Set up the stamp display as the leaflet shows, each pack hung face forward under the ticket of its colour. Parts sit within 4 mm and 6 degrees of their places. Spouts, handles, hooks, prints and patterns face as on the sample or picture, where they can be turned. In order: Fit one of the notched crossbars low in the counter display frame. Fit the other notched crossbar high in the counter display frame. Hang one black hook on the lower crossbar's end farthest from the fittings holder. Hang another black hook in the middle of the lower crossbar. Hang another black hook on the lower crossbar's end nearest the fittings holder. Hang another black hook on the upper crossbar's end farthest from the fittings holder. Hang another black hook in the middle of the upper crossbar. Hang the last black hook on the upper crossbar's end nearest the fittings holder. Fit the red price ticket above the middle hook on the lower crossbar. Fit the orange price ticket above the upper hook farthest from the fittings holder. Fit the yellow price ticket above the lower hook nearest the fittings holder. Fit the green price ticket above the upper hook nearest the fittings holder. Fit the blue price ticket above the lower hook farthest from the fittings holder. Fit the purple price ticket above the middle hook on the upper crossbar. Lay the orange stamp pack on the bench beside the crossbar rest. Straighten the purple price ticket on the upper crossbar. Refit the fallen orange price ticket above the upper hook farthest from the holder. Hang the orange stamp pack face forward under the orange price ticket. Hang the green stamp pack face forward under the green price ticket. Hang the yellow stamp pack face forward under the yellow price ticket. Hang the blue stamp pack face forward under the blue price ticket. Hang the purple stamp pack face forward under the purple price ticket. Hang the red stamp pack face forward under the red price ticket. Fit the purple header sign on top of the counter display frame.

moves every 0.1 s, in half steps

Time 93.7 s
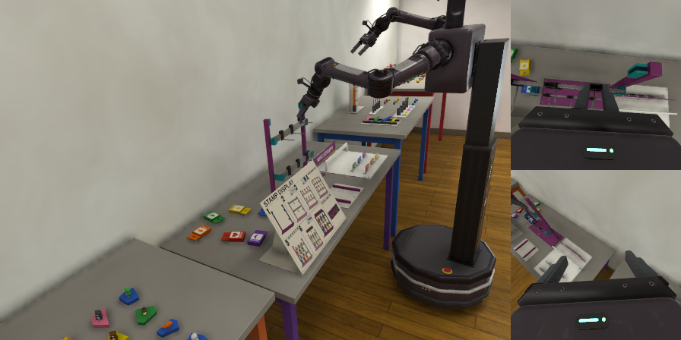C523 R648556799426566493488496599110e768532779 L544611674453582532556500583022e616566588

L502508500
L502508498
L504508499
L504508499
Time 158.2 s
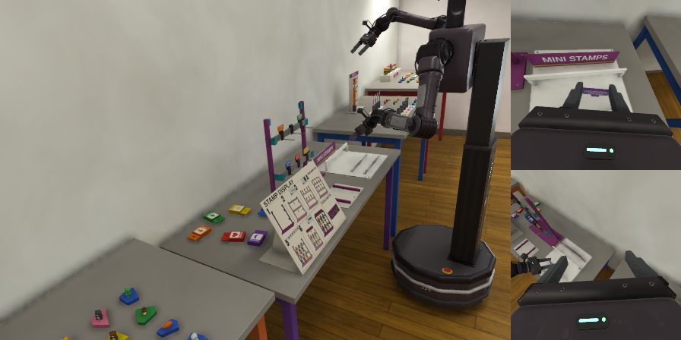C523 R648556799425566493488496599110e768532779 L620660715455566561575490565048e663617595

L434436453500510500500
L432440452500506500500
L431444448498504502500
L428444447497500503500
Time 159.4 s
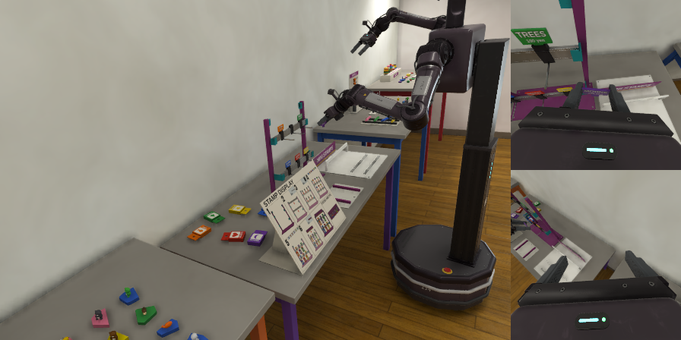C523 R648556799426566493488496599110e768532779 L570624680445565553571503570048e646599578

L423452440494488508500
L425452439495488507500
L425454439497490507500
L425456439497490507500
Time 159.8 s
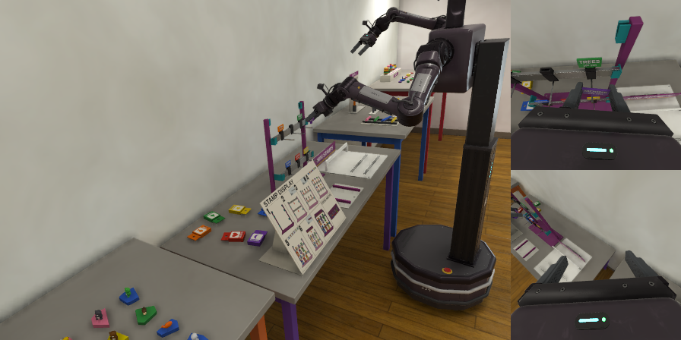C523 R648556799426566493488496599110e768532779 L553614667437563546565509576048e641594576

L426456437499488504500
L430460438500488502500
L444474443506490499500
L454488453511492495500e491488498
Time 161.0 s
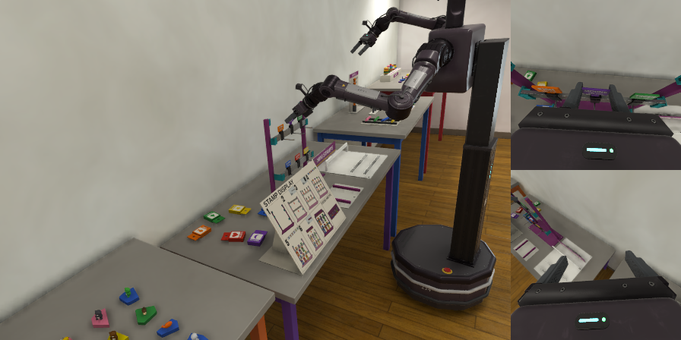C523 R648556799426566493488496599110e768532779 L528610654435562544557500582048e632587580

hold
hold
L504498501
L507498503
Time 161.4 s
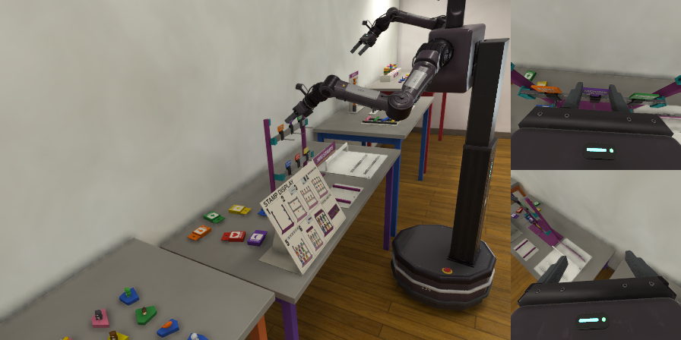C523 R648556799426566493488496599110e768532779 L528610654435562544557500582048e632587580

hold
hold
hold
hold
L502500500
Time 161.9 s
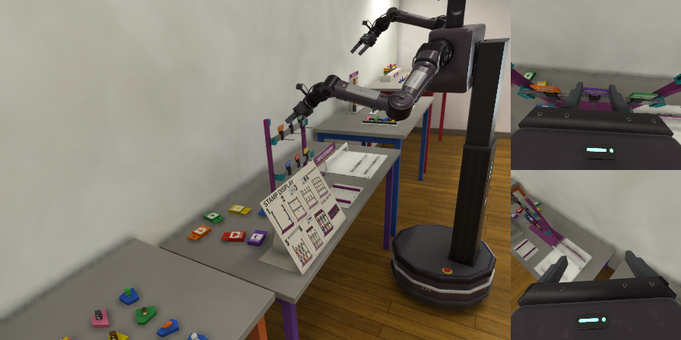C523 R648556799426566493488496599110e768532779 L529610655435562544557500582048e632587580

L500500500500498500500
L500504500
L502506500
hold
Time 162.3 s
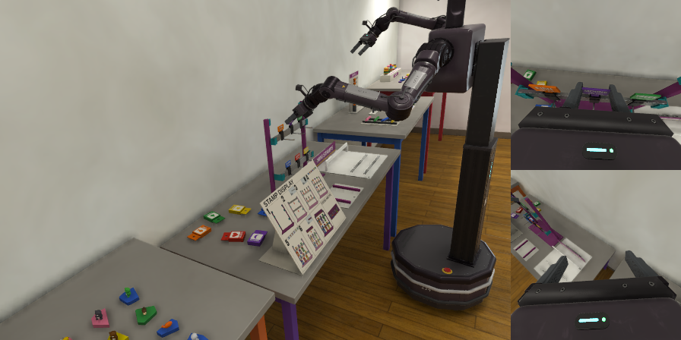C523 R648556799426566493488496599110e768532779 L528611655435562544556500583048e632588580

hold
hold
hold
hold
L504496499
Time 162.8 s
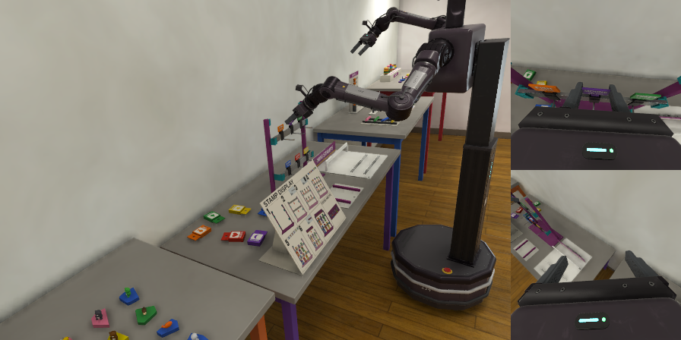C523 R648556799426566493488496599110e768532779 L528611655435562544556500583048e632588580

hold
hold
L503498497
hold
hold
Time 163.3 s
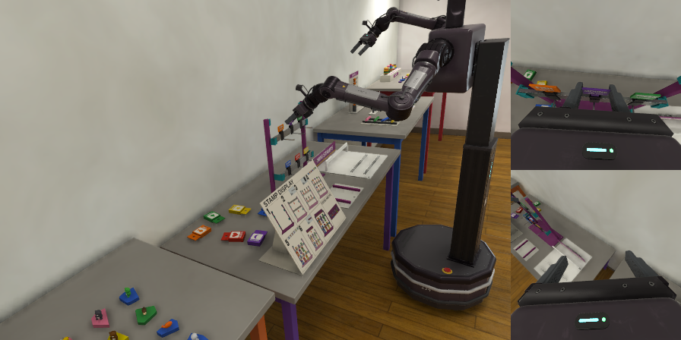C523 R648556799426566493488496599110e768532779 L528611655435562544556500583048e632588580

L504502499502500502500
L504506499503502503500
L504508499503502503500
L502506500501500504500
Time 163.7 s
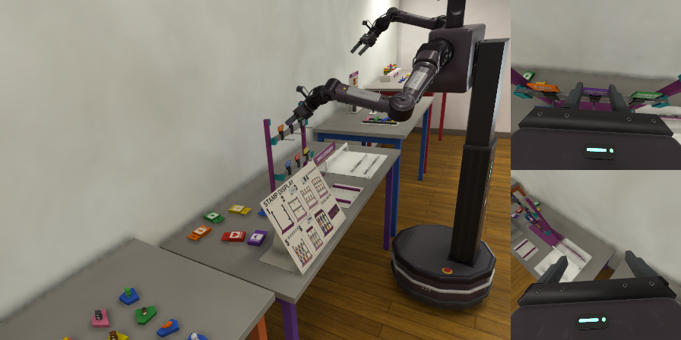C523 R648556799426566493488496599110e768532779 L528612655434560545557500582048e634589580

hold
L502500500500500502500
hold
hold
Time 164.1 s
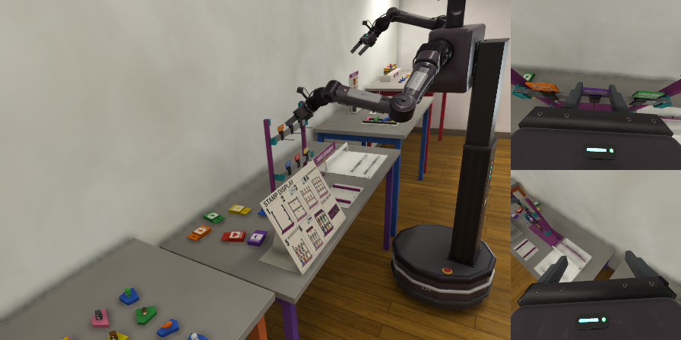C523 R648556799426566493488496599110e768532779 L528613655433559545557500582048e634590579

L504496499500500500516
hold
hold
hold
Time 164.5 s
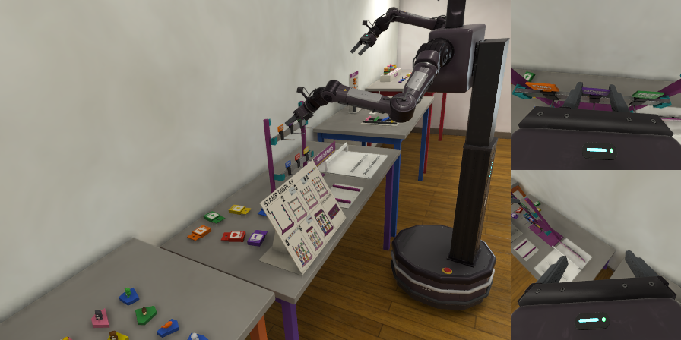C523 R648556799426566493488496599110e768532779 L528613655433559545557500582048e634589579

hold
hold
hold
hold
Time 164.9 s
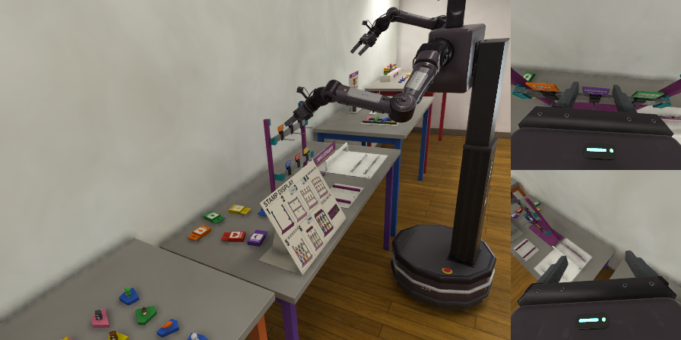C523 R648556799426566493488496599110e768532779 L528613655433559545557500582064e634589579

hold
hold
hold
L529490481500498500510
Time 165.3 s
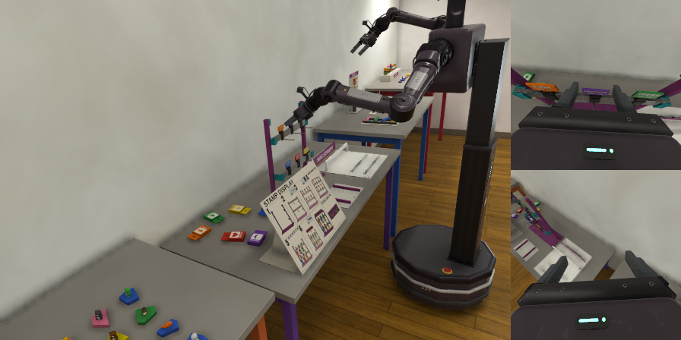C523 R648556799426566493488496599110e768532779 L528613655433559545557500582064e634589579

L553484461502496500500
L567486442504488499500
L568490429508480498500
L564496422510472498500
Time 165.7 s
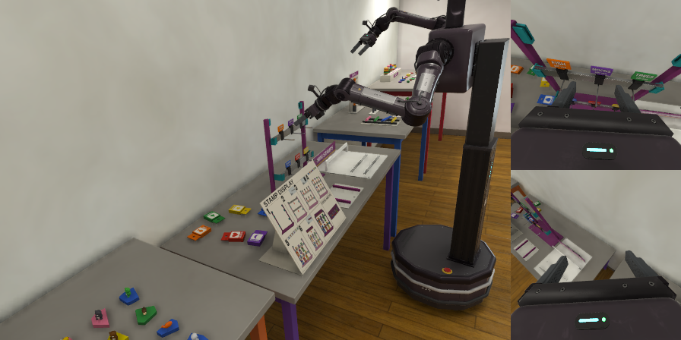C523 R648556799426566493488496599110e768532779 L541610643430558541549497587074e648594572

L556500424508468498500
L546502434508472498500
L535502447508476498500
L522500468504486499500
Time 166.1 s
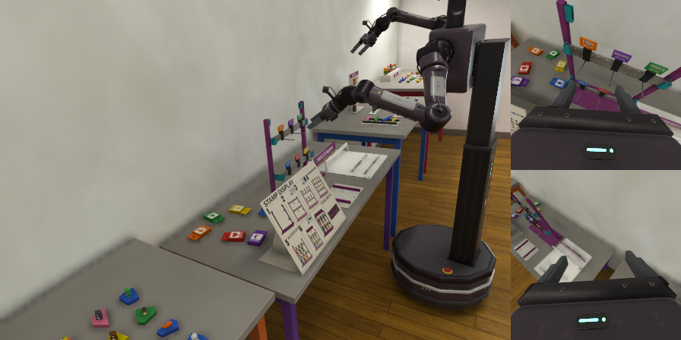C523 R648556799426566493488496599110e768532779 L551611629423557529530491595074e664601571

hold
hold
hold
hold
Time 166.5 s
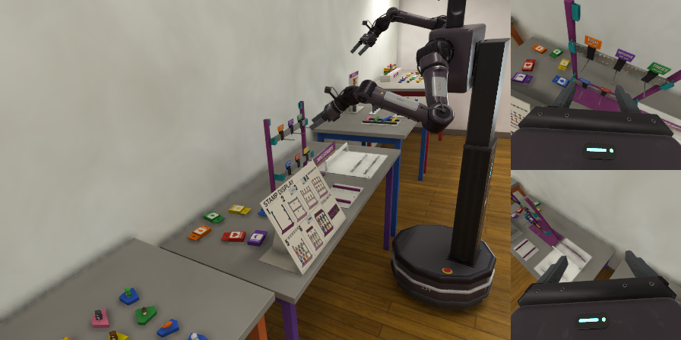C523 R648556799426566493488496599110e768532779 L552611627423557528528491596074e665601571

hold
B501503500
B503509499
B505516498
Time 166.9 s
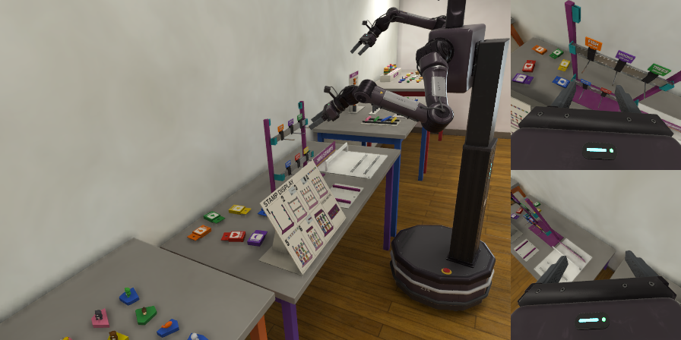C523 R648556799425566493488496599110e767532778 L551610627423557528528491596074e664601570

B506522498
L494504493 B508527498
B510533497
B512538497
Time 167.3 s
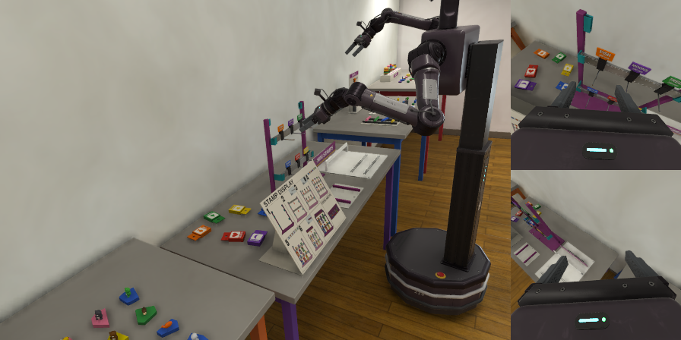C523 R636556792425566494489496599110e757532772 L538610621423557529529491595074e652601564

B513543496
B514547496
B516551495
B517555495
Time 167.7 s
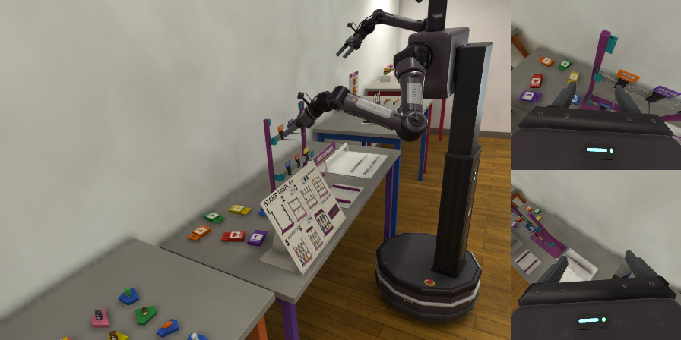C523 R619556781425566495490496599110e740532760 L518610612424557530530491595074e633601554

B518558495
B518560495
B519561495
B519562494
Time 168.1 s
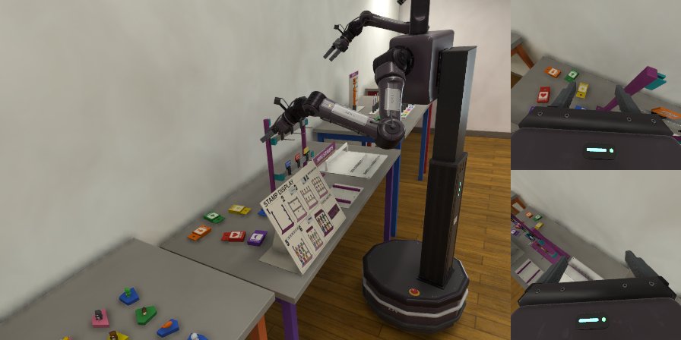C523 R596556768425566496491496600110e719532746 L493611600424557531532491594074e608601541

B519563494
B519563494
B519562495
B519561495
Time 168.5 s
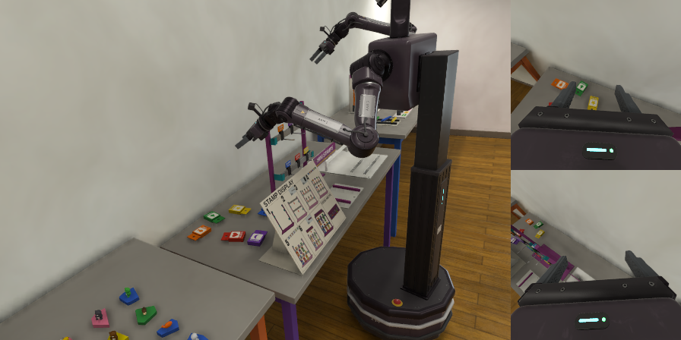C523 R574556755425566497493496600110e696532731 L468611589425557532534491594074e581601528

B518559495
B517556495
B516552495
B515549495
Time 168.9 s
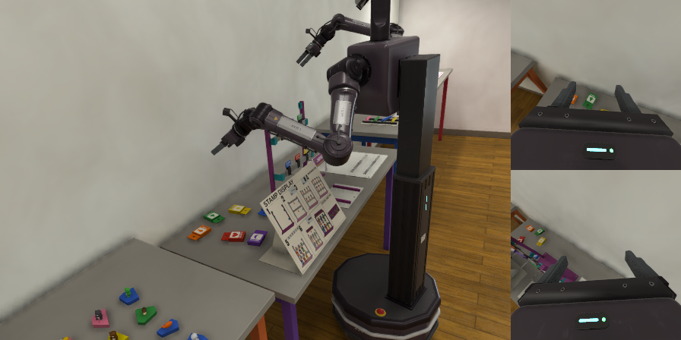C523 R553556744425567499495496600110e674532718 L445611580425557534535491593074e557601517

B514545496
B512540497
B511535497
B509530497
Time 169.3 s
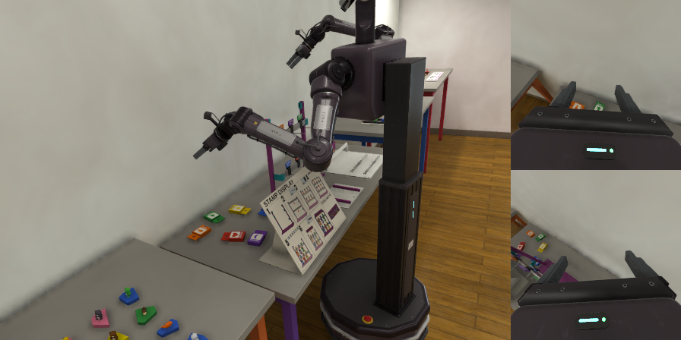C523 R539556737425567499496496600110e659532708 L429611574426557534536491593074e539601509

B507524497
B505518498
B504512499
hold
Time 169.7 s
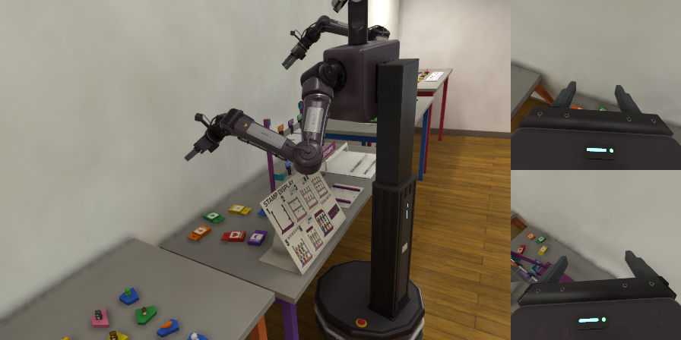C523 R533556734425566500496496600110e652532704 L422611571426557535536491593074e531601505

hold
hold
hold
hold
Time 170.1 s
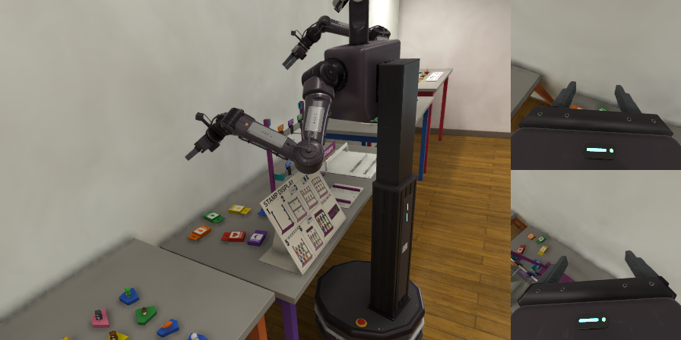C523 R534556735425566500496496600110e652532704 L423610572426557535536491593074e531601505

hold
L499528496502490493500
L499558496502480487500
L497576497501474485500
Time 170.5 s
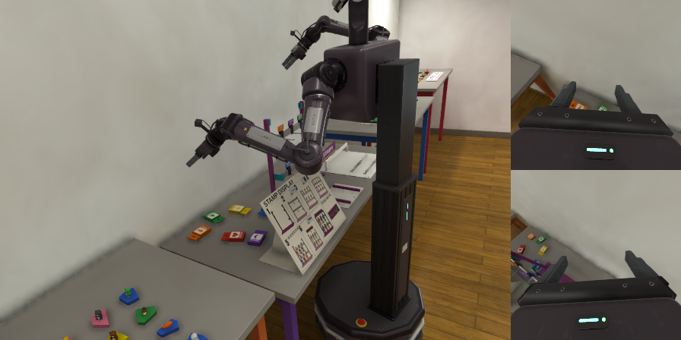C523 R533556734425566500496496600110e651532704 L422617571426561530529488595074e531602507

L497582497503470482500
L497582497503468482500
L497580497502468480500e480512523
L497580497502468480500
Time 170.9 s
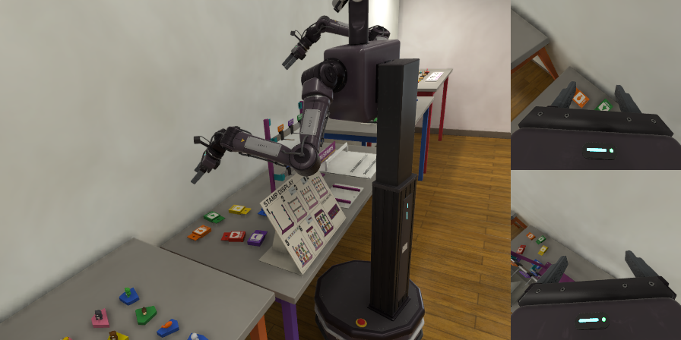C523 R534556734425566500496496600110e651532704 L420638571431572512500484599074e529606511

L496576499500470481500
L494574502500470479500
L495570504500470479500
L496564501500470479500
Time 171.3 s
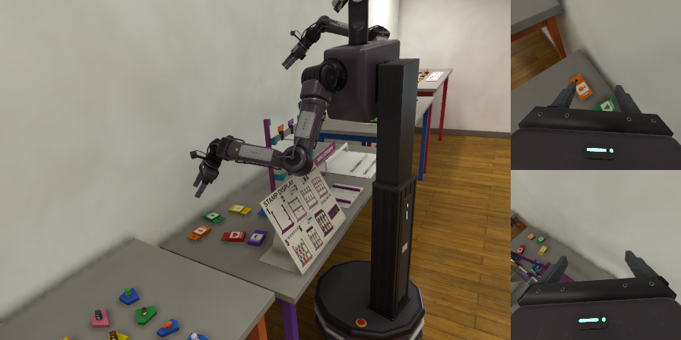C523 R533556734425566500496496600110e652532704 L419654571443582497475486596074e523610521

L497560499501470479500
L499558498504470480500
L501556496504472480500
L502552493504472480500
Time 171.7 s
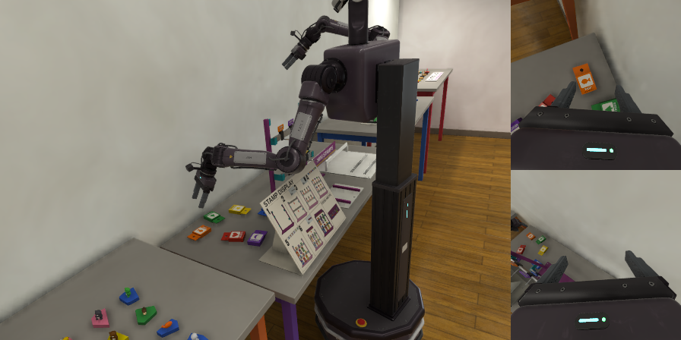C523 R534556734425566500496496600110e652532704 L418667571459590488453490587074e519613533

L503552495506470479500
L502550493506470479500
L504548492506472479500
L504546492508472480500
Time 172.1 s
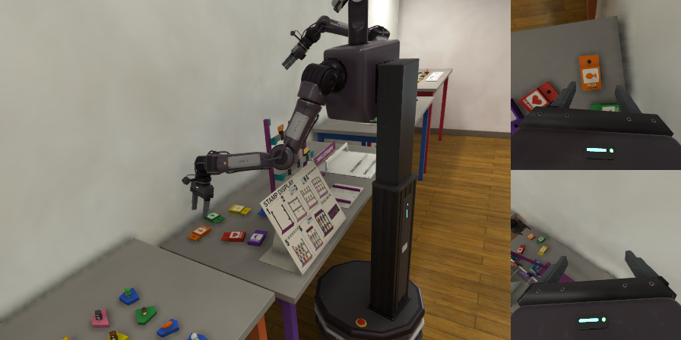C523 R533556734425566500496496600110e652532704 L418678570475596485435495576074e514614543

L506544492509472482500
L506534492506478486500
L504522494503486491500
L503510497503492495500
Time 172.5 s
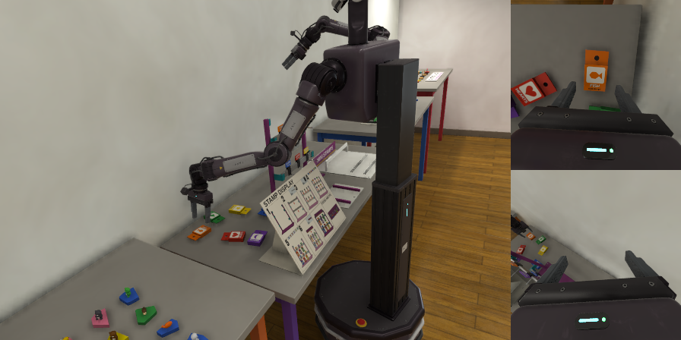C523 R533556734425566500496496600110e652532704 L419686569489598486423500563074e509612550

hold
hold
L498518494
L495540491
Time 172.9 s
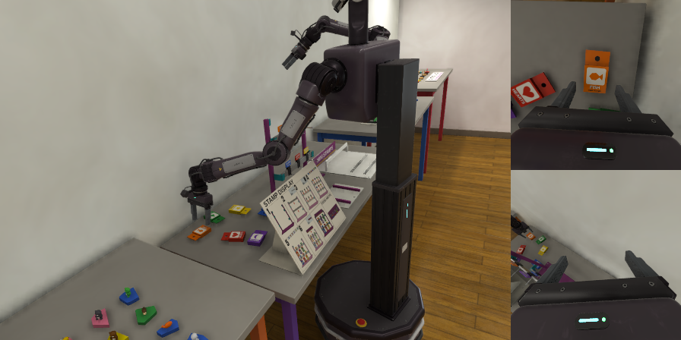C523 R534556734425566500496496600110e652532704 L419690568490599487422500563074e508611550

L494546489
L495542491
L499534492
L500526494
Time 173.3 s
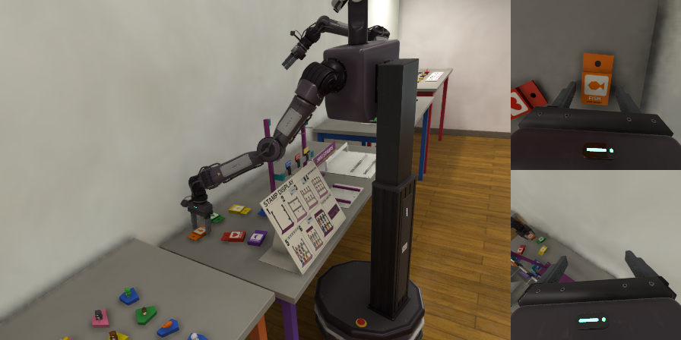C523 R533556734425566500496496600110e652532704 L417698566490599487422500563074e503608552

L501512496
L503502497
hold
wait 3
L503498501
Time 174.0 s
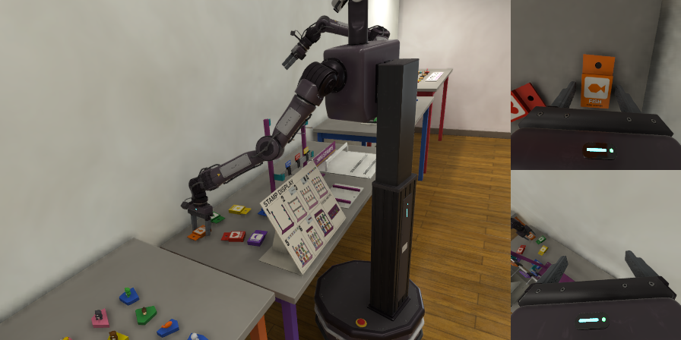C523 R533556734425566500496496600110e652532704 L417700566489599487422500563074e502607553

L503498503
hold
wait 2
L502496499500500500477
hold
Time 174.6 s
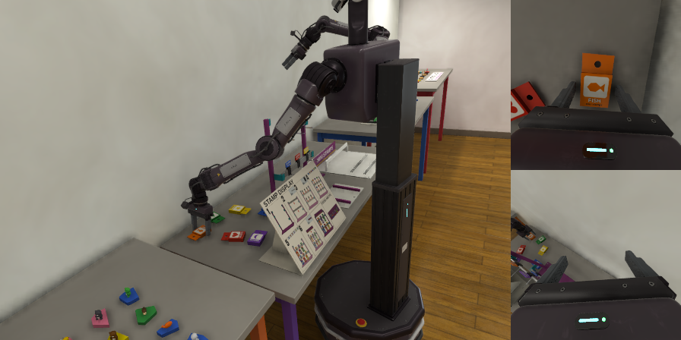C523 R533556734425566500496496600110e652532704 L417700566489599487422500563074e502607553

hold
L504498499
hold
hold
hold
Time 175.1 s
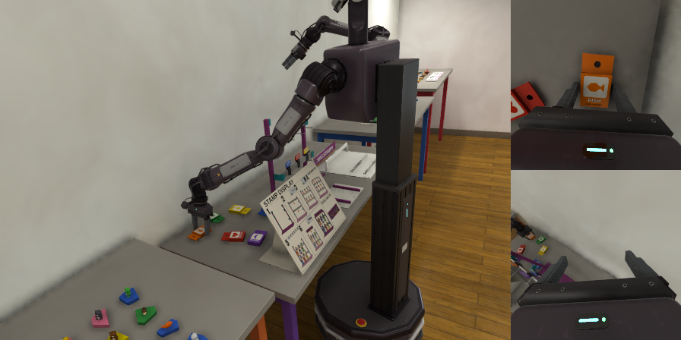C523 R533556734425566500496496600110e652532704 L417700566489599487422500563056e502607553

hold
hold
hold
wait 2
L502472499
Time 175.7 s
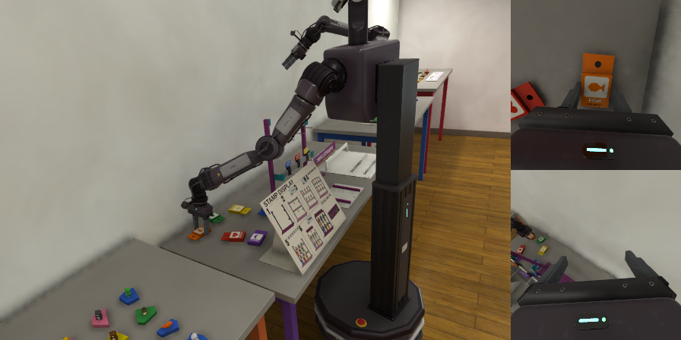C523 R533556734425566500496496600110e652532704 L417700566490599487422500563052e502607553

L503444503499500503500e517512480
L502428512494502508500
L500422521490502516500
L502422531488504521500
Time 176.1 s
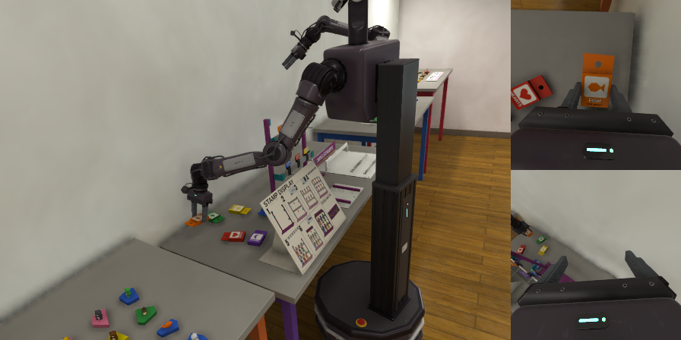C523 R534556734425566500496496600110e652532704 L417684570481596482423497564052e508611548

L501426535485504524500
L500438534486502521500
L502454525490502516500
L502474514494502508500
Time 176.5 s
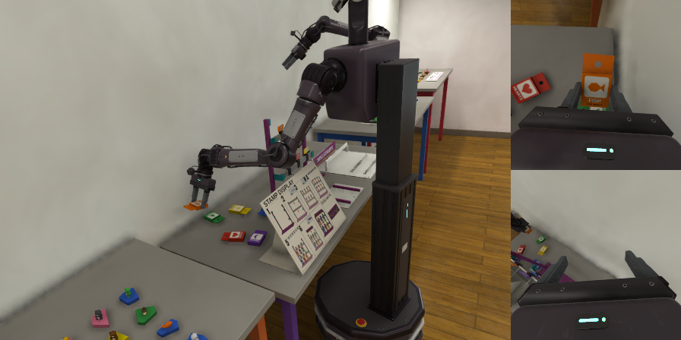C523 R534556734425566500496496600110e652532704 L417673576468591474425492566052e511612543

L501490504499500503500
L499498498
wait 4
L501498497
hold
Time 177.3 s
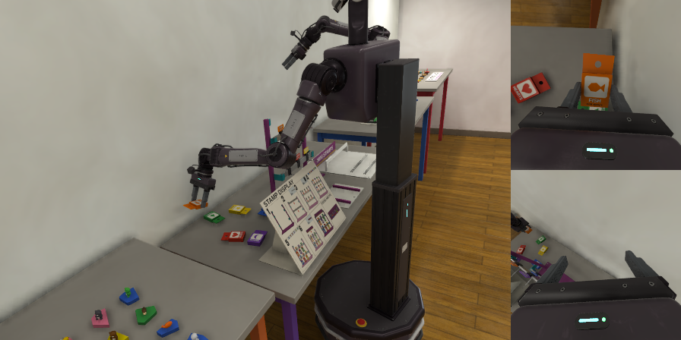C523 R534556734425566500496496600110e652532704 L417672577467591474425492566052e511612543

hold
hold
B499497504
B497490516
B494481533
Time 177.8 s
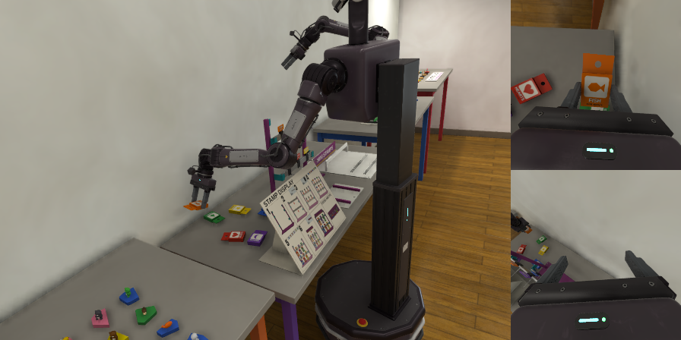C523 R532556733425567498494496600110e651532706 L418672573468591473424492564052e513612542

B491472548
B488465558
B488462564
B488462565
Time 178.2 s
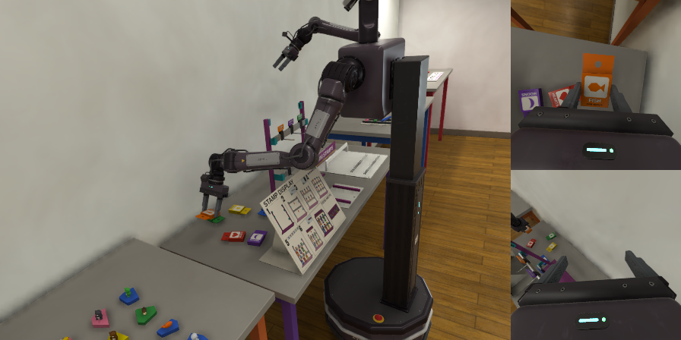C523 R521556726427566486478496597110e643532719 L436671549472591468414492551052e535612534

B489465561
B491470551
B494479537
B496488521
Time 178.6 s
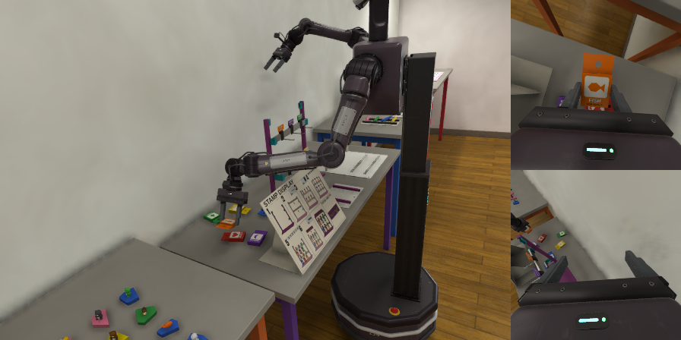C523 R512556719430566474462496593110e633531730 L456671530478591464407492536052e555612531

hold
hold
hold
hold
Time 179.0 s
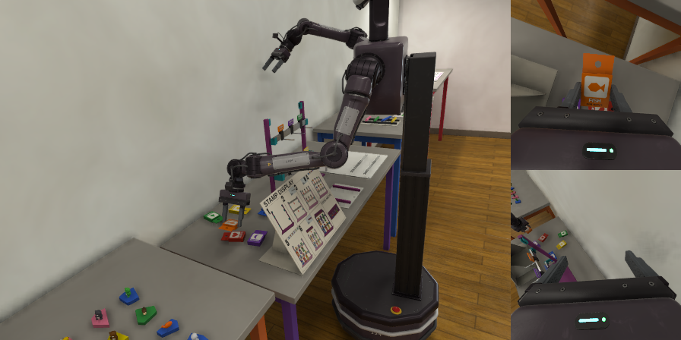C523 R511556717430566473461496592110e632532730 L457672529478591464407492535052e557612530

hold
hold
hold
hold
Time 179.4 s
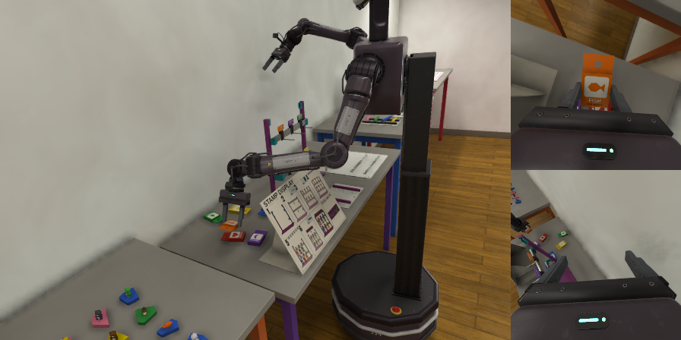C523 R511556717430566473461496592110e632532730 L457672528478591464407492535052e557612530

hold
L521488527504510504500
L539478558508520506500
L554472577510526508500
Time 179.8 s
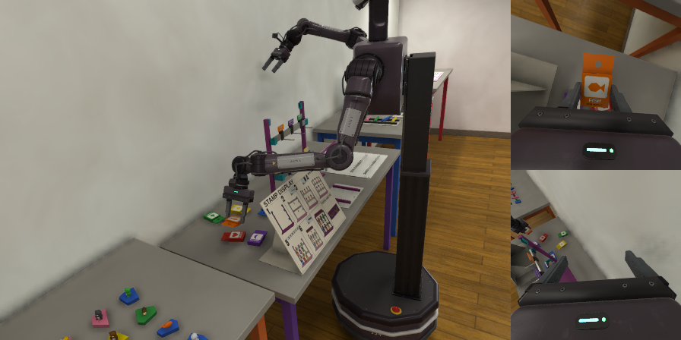C523 R510556717430566473461496592110e632532730 L460670533475591467409489540052e563615530

L558466585510530510500
L558466587509532512500
L558468589511532513500
L558470589511532513500
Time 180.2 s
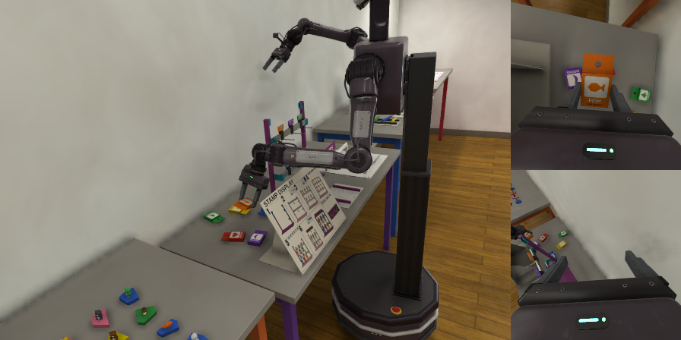C523 R511556717430566473461496592110e632532730 L474662554459590483424477560052e579619531

L558468587509534512500e551502490
L558468587511534515500e543494480
L556468585511532515500
L558470585509532514500
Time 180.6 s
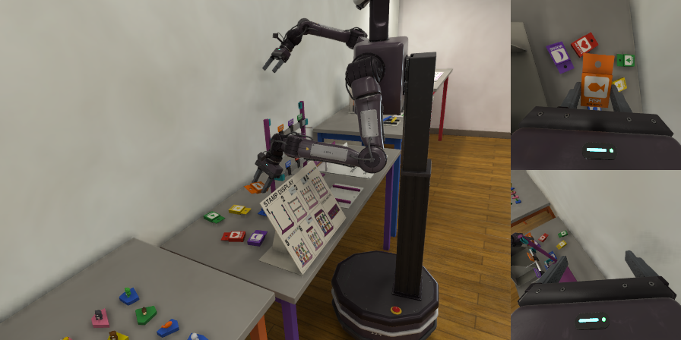C523 R511556717430566473461496592110e632532730 L486655573448585502444464575052e591618526

L556470585509532516500
L556470583511532517500
L556470583511532517500
L556470583509530518500e461454438
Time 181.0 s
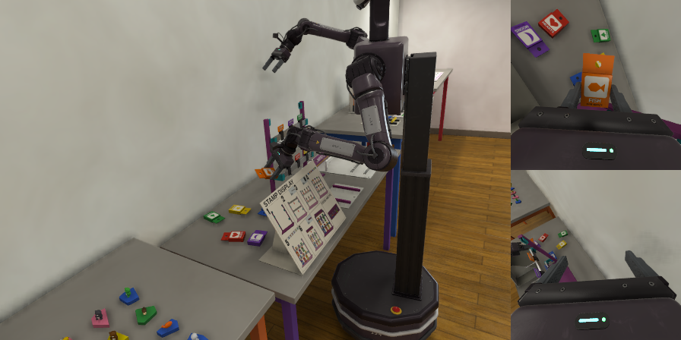C523 R511556717430566473461496592110e632532730 L498649592440577522469453583052e591611513

L556472581509530520500e447456445
L554474577509530522500e453470468
L553474575509528522500
L551474570509526524500
